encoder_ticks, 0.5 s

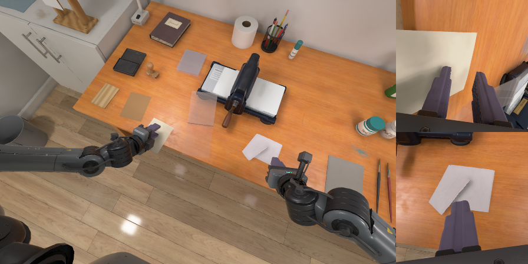R joints 46 58 -73 132 -46 -57 -66, 433 -166 126, 62 17 -77, 26 -97 0, 0. L joints 22 72 -81 123 23 -44 -24, 409 290 35, 73 -7 -68, 68 -7 73, 30. Torso joints 487. Base. Head 22 69. Camera 212 21 754, 33 14 -93, 38 -93 0
2577,2712,1217,3550,1525,1400,1296,0,2301,2870,1125,3453,2305,1547,1776,30,487,0,0,2048,2301,2831

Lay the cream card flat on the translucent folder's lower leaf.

2578,2711,1218,3551,1520,1400,1300,0,2074,2810,1065,3423,2807,1823,1467,30,486,0,0,2048,2301,2831
